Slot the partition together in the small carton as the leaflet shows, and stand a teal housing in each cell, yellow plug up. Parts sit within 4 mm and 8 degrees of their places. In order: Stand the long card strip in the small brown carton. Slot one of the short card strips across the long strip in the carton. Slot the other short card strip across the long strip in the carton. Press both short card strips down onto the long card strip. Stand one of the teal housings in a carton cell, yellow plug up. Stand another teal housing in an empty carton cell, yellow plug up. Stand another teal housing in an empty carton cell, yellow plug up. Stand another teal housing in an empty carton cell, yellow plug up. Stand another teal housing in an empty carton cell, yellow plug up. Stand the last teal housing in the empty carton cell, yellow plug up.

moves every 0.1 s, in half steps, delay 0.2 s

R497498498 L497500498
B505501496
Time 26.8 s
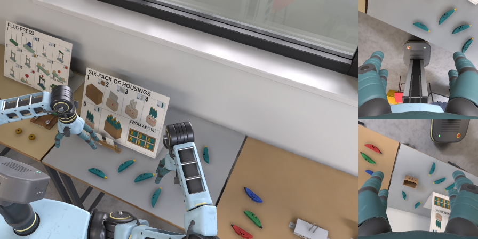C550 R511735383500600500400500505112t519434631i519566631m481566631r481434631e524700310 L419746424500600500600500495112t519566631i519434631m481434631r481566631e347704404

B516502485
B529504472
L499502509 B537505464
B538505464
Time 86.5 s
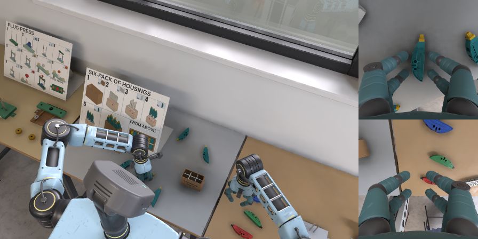C550 R568786392500600501591500458026t519479631i519521631m481521631r481479631e596736320 L474817431500600500538500408031t519523631i519476631m481476631r481524631e403734421

Lt500496500i500504500m500505500r500495500
L498500499t500496500i500504500m500505500
Lt500496500i500504500m500505500r500495500
Lt500496500i500504500m500505500r500495500
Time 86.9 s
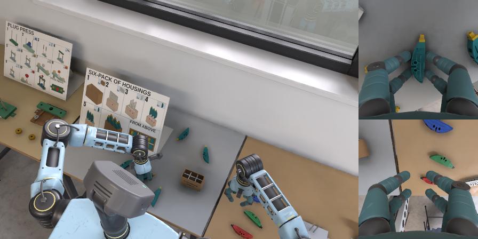C550 R568786392500600501591500458026t519479631i519521631m481521631r481479631e596736320 L474817431500600500538500408021t519518631i519481631m481482631r481519631e403735421

Lt500499499i500502499m500502499r500498499
R486494503501510506500t500501500i500499500m500499500r500501500 L498494499t500496498i500507497m500507497r500493497
R463486512503526514500 L498482499t500493497i500512495m500512495r500489495
R434474524503546524500 L503458495499504494500t500492497i500513495m500513495r500487495
R409464533503566535500 L511430491495512485500i500512496
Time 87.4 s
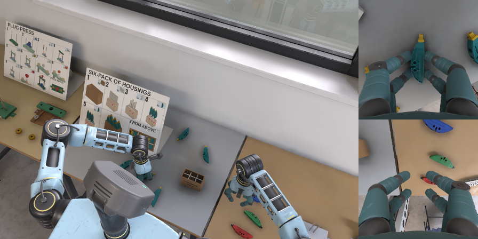C550 R568786392499600501590501457026t519479631i519521631m481521631r481479631e596736320 L474817431500600500538500408018t519516631i519483631m481484631r481517631e403735421

R390458540502578544500e496496538 L525410483494526470500i500511496
R380456543496584550500 L543402475491544451500
R375454544491586554500 L555406467491556437500
R374454546484586557500 L564412465495560427500
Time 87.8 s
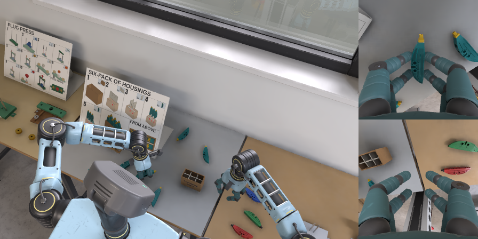C550 R555781397483598505571516432024t519480631i519520631m481520631r481480631e596736325 L476808430507600498533496406016t519516630i519483630m481484631r481516630e400731420

R374456546480584559500 L564420465502560425500
R371458547475580560500 L564426465507556423500
R371462547469576561500 L556436470510548430500
R371466547466570562500 L545450475510536442500
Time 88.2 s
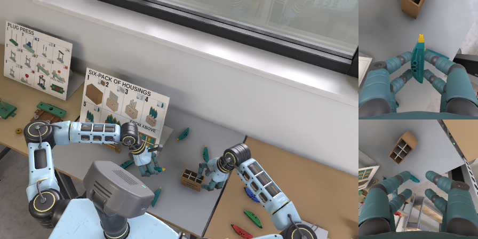C550 R535774405459590513525525406024t519480631i519520631m481520631r481480631e595737332 L487793425540591487498487401016t519516630i519483630m481484631r481516630e390733417

R384480541470558552500e481514550 L530468484508524459500
R405498531477540538500e480514544 L517482489504512476500
R436510520487524523500e487508530
R466510509e491510518
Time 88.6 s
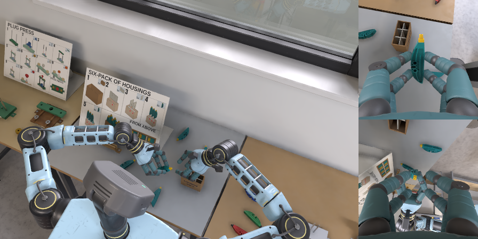C550 R514768413438576519480508402024t519480631i519520631m481520631r481480631e592739341 L495784420564574480472498404016t519516630i519483630m481484631r481516630e385738415

R486506503e498504506
Re498502503 Le503496502
hold
hold
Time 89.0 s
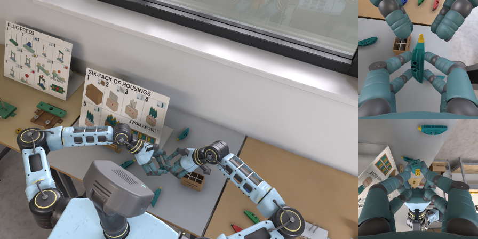C550 R505769416433571521469500405024t519480631i519520631m481520631r481480631e590740345 L496783420567571479470500405016t519516630i519483630m481484631r481516630e385739414

hold
R487508501t500505500i500495500m500495500r500505500
R481516504498498499500
R481516504t500505500i500495500r500505500
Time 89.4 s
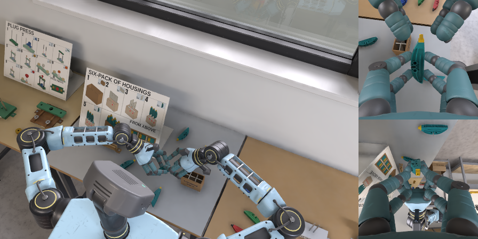C550 R505770416433571522469500405024t519480631i519520631m481520631r481480631e590740345 L496783420567571479470500405016t519516630i519483630m481484631r481516630e385738415

Rt500505500i500495500m500495500r500505500
Rt500505500i500495500m500495500r500505500
Rt500505500i500495500r500505500
Rt500506500i500495500m500495500r500505500
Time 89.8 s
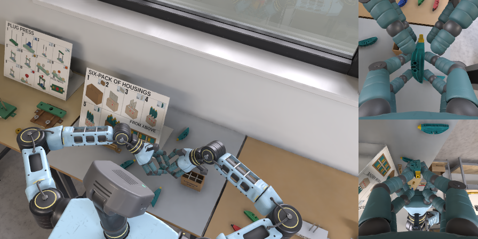C550 R503772417433571520470499405013t519486631i519515631m481515631r481485631e589741347 L496783420567571479470500405016t519516630i519483630m481484631r481516630e385738415

Rt500501500i500495500m500495500r500505500
R498500499i500500499m500495500r500505500
Ri500500499m500495500r500505500
Rt500504498i500496498m500499499r500501499
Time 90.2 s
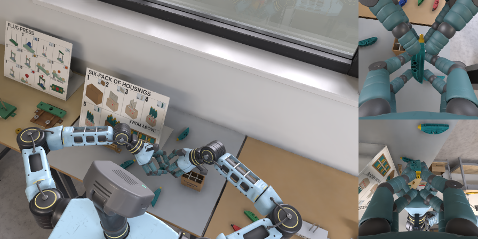C550 R503772417433571520470499405006t519490632i519511632m481510631r481491631e589741347 L496783420567571479470500405016t519516630i519484630m481484631r481516630e385738414

Rt500507497i500491497m500495497r500506497
Rt500510496i500486494m500490494r500510494
Rt500510496i500485494m500488494r500512494
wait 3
L497496498t500496499i500506498m500507498r500494498
R502500497 L493492500t500499500i500501500m500501500r500499500
R506506494 L483482503t500502500i500498500m500498500r500502500
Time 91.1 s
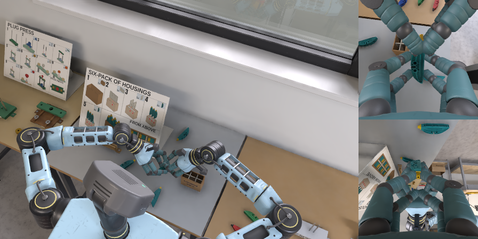C550 R503772417433571520470499405003t519491631i519510631m481506630r481495630e589741348 L496783420567571479470500405016t519516630i519483630m481484631r481516630e385738414

R514512493497502501500 L471474507499498502500t500504500i500496500m500496500r500504500
R533510493488512497500 L449476519495490511500t500510500i500491500m500490500r500510500
R552506498474524492500 L430486530488480526500t500512500i500489500m500488500r500512500
R560502506459542485500 L415512545483464544500
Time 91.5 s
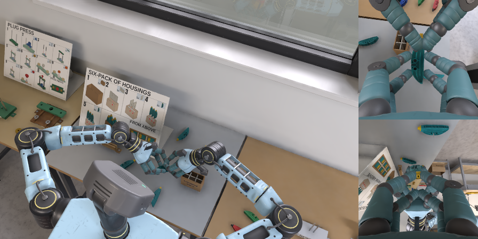C550 R504773416433571520470499405004t519491631i519510631m481506630r481495630e589741347 L494781420567571479470500405020t519518630i519481631m481482631r481518631e383738414

R559502515448556480500 L407538554479450558500i500495500r500505500
R553504521443566477500 L403558560480438566500
R550502526443574474500 L402568562484430568500e514476507
R547502526447578472500 L403574560488426569500e521476512
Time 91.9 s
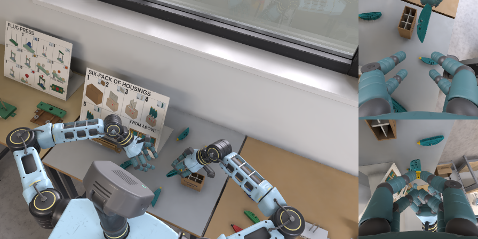C550 R513774417441579518452484414004t519491631i519510631m481506630r481495630e590739346 L482782427555581483487487402042t519529631i519471631m481471631r481529631e379734411

R547502526449580471500 L405576560495424569500e528482516
R546502525455582470500 L407582558501426563500
R546504525460584469500 L415586552508430558500
R546504525464586467500 L436584539507448543500
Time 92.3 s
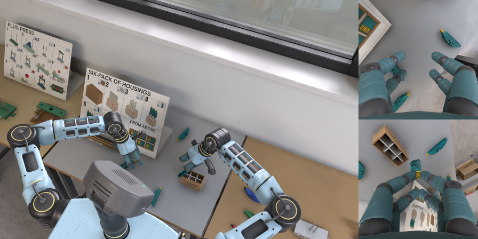C550 R521775421460591512419471450004t519491631i519510631m481506630r481495630e587733352 L465794437527596491532482407043t519530630i519471631m481470631r481529631e380731412

R545504527470588466500 L461572522507468526500
R544506524475586465500 L482548510506484513500
R541508522482580466500
R531516515487562472500
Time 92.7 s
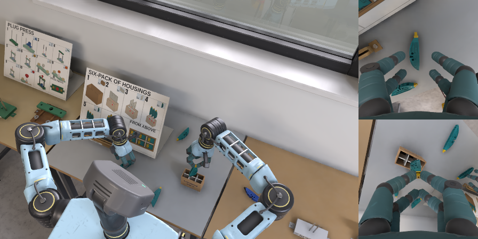C550 R529776426481598505402481499003t519491631i519510631m481506630r481495630e582728359 L454807445502600498563497422043t519530630i519471631m481470631r481529631e385733415

R519524510493542481500
R509522504498522489500
hold
R501504498
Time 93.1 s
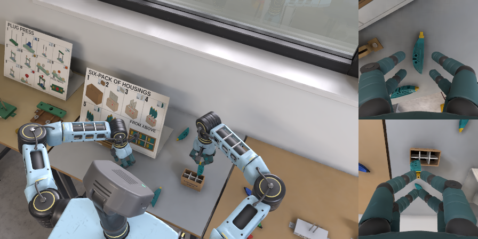C550 R535779429498600500407499538003t519491631i519510631m481506630r481495630e577726364 L453811445500600500565500424043t519530630i519471631m481470631r481529631e385733415

hold
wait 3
R502500497 L501500498
hold
hold
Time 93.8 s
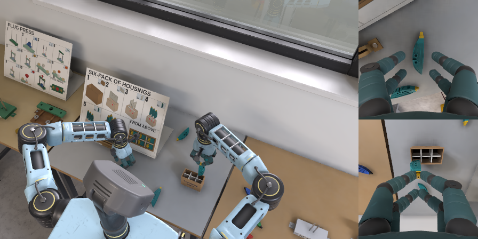C550 R536780430500600500409501542003t519491631i519510631m481506630r481495630e577726365 L453811445500600500565500424043t519530630i519471631m481470631r481529631e385733415

L501498498
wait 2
R498512496499500502500 L501516496t500496500i500504500m500505500r500495500
R496528495499500504500e500504500 L501534496499500502500
R496546495e503516499 L501542496i500504500m500505500
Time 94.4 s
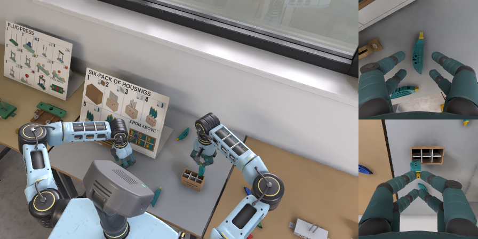C550 R536781429500600500409500542003t519491631i519510631m481506630r481495630e577726365 L453811445500600500565500424043t519530630i519471631m481470631r481529631e386734415

R499556497e502522501 L501534498t500496500i500504500m500505500r500495500
R501562496e501528503 L500520500i500504500m500505500r500496500
R501562496e496524507 L499510497t500496500i500504500m500505500r500496500
R499552497e497522505 Lt500496500i500504500m500505500r500496500e500504500
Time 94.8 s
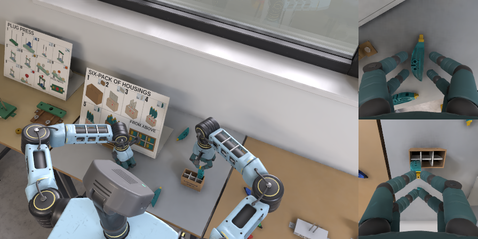C550 R536788429499600499409499541003t519491631i519510631m481506630r481495630e577728365 L453817445499600499565500424033t519525630i519476631m481476631r481523631e387735416

R499540497 Li500504500m500505500r500496500
R499522497 Lt500496500i500504500m500505500r500496500
R499512497 Lt500496500i500504500m500505500r500496500
Li500504500m500505500r500496500
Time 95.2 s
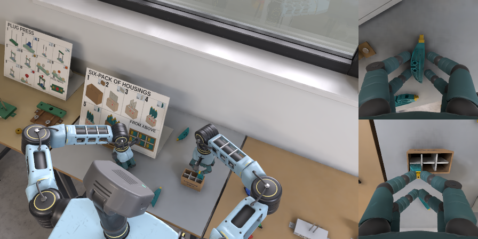C550 R536797429499600499409499542003t519491631i519510631m481506630r481495630e577732365 L453817445499600500565500424024t519520630i519480631m481482631r481519631e387736416

Lt500497501i500504501m500500499r500501500
Lt500501500i500500501m500502499r500499499
Lt500497499i500505498m500507497r500493498
R499496497t500505499i500492497m500495498r500505498 L499492497t500494498i500510496m500512496r500488496
R499490497t500499500i500501500m500499500r500499500 L499482497t500492497i500512495m500514495r500486495
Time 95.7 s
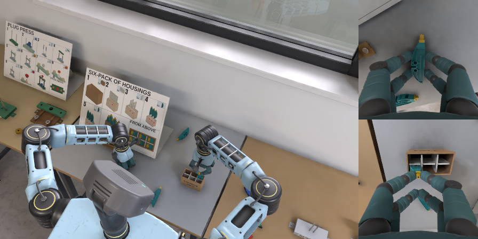C550 R536797429499600499409499542003t519491631i519510631m481506630r481495630e577732365 L453817445499600500565500424019t519518631i519483632m481483631r481518631e387736416

R499478497t500498500i500502500m500502500r500498500 L506458494498506496500
R501462498t500496500i500504500m500504500r500496500 L517430489496516492500
R496440495503492502500t500491499i500509499m500510500r500490500 L533404479489532483500
R487418487507480507500i500508500m500510501 L555388467486552474500
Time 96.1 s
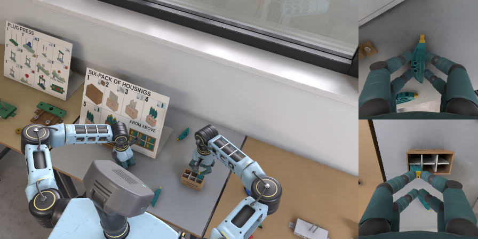C550 R536796429499600499409499541007t519489631i519512631m481507630r481493631e577732365 L453815445500600499565500424016t519516630i519484631m481485631r481516631e387735416

R475400476516462515500t500495500i500505500r500492501 L572382456483568465500e506472502
R460388466526442522500r500495500 L585378451484578456500
R450386460536428526500m500502500 L590380447487582451500
R443388455542420528500m500502500r500498500 L593382446490582446500
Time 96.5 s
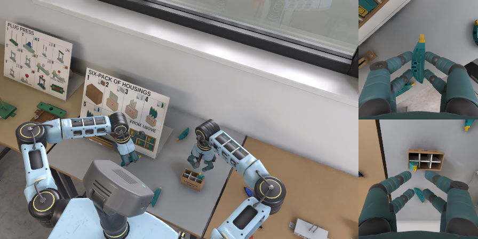C550 R534785428495600503406494533022t519481631i519519631m481516631r481484631e579728362 L461799441511599492544488411016t519516630i519484631m481485631r481516631e385731415

R442390454548418525500 L593386446495580442500
R442394454552420522500 L593388446499578437500
R440396456557422519500 L590392447502574435500
R438398457561424514500 L587396447506570432500
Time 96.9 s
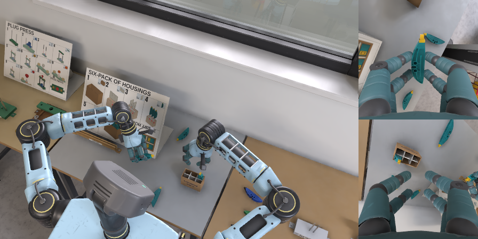C550 R525766422476595519403478489022t519481631i519519631m481519631r481481631e586725353 L476779432531592476495477403016t519516630i519484631m481485631r481516631e388729416

R435404460564428511500e521500457 L577408452507560438500
R433412463567432508500e515502467 L563426463507546449500
R436434474558444507500e509502479 L544450474504530464500
R443468489541462503500 L524472485504516479500
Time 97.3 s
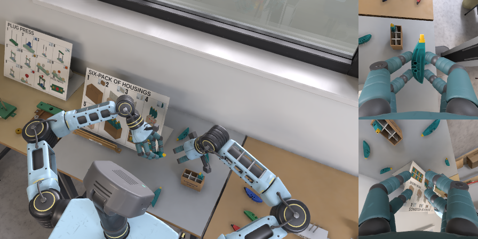C550 R515749415457584535420483443022t519481631i519519631m481519631r481481631e590725345 L491762423549578462451489414016t519516630i519484631m481485631r481516631e393731418

R456494502524478504500
hold
L498500499498500499500
hold
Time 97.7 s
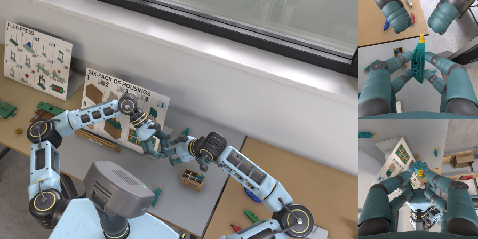C550 R505742413445572543438500422022t519481631i519519631m481519631r481481631e591726343 L497755420555572457439500421016t519516630i519484631m481485631r481516631e395732419

hold
hold
R491508503498500499500t500505500i500495500m500495500r500504500
R482516510
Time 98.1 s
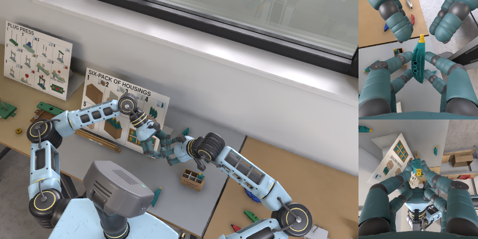C550 R504742414444571543439500421022t519481631i519519631m481519631r481481631e591726344 L497755420556571457438500421016t519516630i519484631m481485631r481516631e395732419

R480516508t500506500i500495500m500495500r500504500
Rt500506500i500495500m500495500r500504500
R496502499501502498500t500506500i500495500m500495500r500504500
Rt500506500i500495500m500495500r500504500
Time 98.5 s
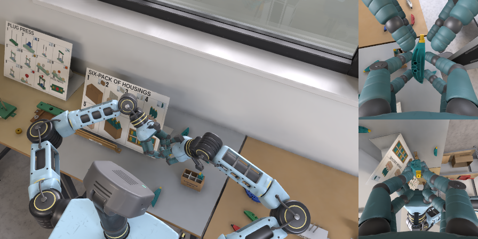C550 R502744415444571543439500421014t519486631i519515631m481515631r481485631e590726346 L497756420555571457439500421016t519516630i519484631m481485631r481516631e395732419

Rt500500499i500495500m500495500r500504500
Rt500499499i500500499m500495500r500504500
Ri500500499m500495500r500504500
Rm500496500r500504500
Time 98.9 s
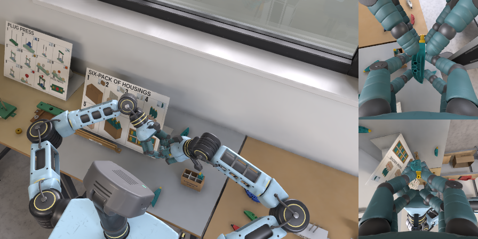C550 R501744415445571544438501421006t519490632i519512632m481510631r481489631e590726346 L497755420555571457438500421016t519517630i519484631m481485631r481516631e395732419

Rr500504500
Rt500501500i500497499m500497499r500502499
Rt500505498i500492497m500492496r500507497
Rt500508497i500487495m500487494r500511494
Rt500508496i500487494m500487493r500512494
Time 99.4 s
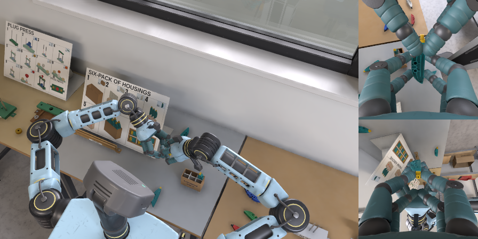C550 R501744415445571543438501421006t519489631i519511631m481506631r481492631e590726346 L497755420555571457439500421016t519516630i519484631m481485631r481516631e395732419

Rt500508497r500512494
Ri500488495
L497498498t500496499i500506498m500507498r500493498
L494494501t500499500i500501500m500501500r500499500
R503502495 L489488505t500502500i500498500m500498500r500502500
R507508490 L481478511t500504500i500496500m500496500r500504500
R519516489493504500500 L465476517502500504500t500510500i500490500m500489500r500509500e483484493
R537520488481514500500 L441486524506498509500t500511500i500487500m500487500r500512500e467484488
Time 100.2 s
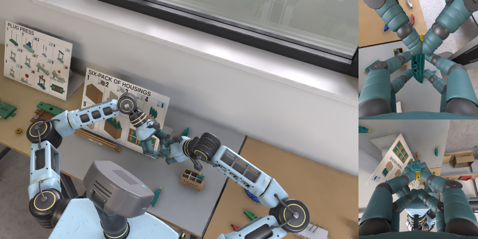C550 R501744415445571544438501421004t519490630i519510631m481504631r481493631e590726346 L496755421555571457439500421019t519517631i519483631m481484631r481518631e395732419

R550524497466528497500 L416512526511496517500i500490500m500490500r500509500e454486482
R556532513451546494500 L391546527514494526500t500504500i500495500e437494473
R552538530441558492500 L378574525517492533500
R549542542437568490500 L371590521521492538500
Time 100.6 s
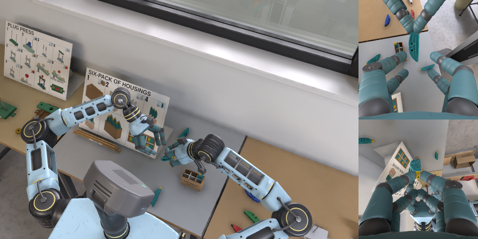C550 R506748414448575541434494426004t519490630i519510631m481504631r481493631e591727343 L488753424553574459439500420040t519528631i519472631m481472631r481528631e390730417

R546544547439572486500 L370598520522490539500
R546544547442576483500 L372602516522490539500
R544546546447580479500 L375604516522490539500
R544546546452582475500 L375604516522490539500
